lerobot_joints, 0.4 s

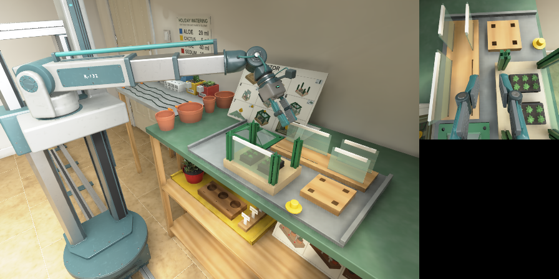R joints -48 92 132 134 -33 -66 -125, 683 541 1002, 66 0 -75, 0 -100 0, 31. Torso joints 656. Base. Camera 1058 -111 1343, -67 56 -49, 66 75 -4
{"j1.pos": -48.2, "j2.pos": 92.2, "j3.pos": 132.2, "j4.pos": 134.4, "j5.pos": -32.5, "j6.pos": -65.9, "j7.pos": -125.2, "grip.pos": 32, "t1.pos": 656.5, "forward.pos": 0.0, "left.pos": 0.0, "turn_left.pos": 0.0}

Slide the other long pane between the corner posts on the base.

{"j1.pos": -52.4, "j2.pos": 91.0, "j3.pos": 175.9, "j4.pos": 178.1, "j5.pos": -34.4, "j6.pos": -66.9, "j7.pos": -120.6, "grip.pos": 32, "t1.pos": 656.4, "forward.pos": -0.1, "left.pos": 0.0, "turn_left.pos": 0.0}
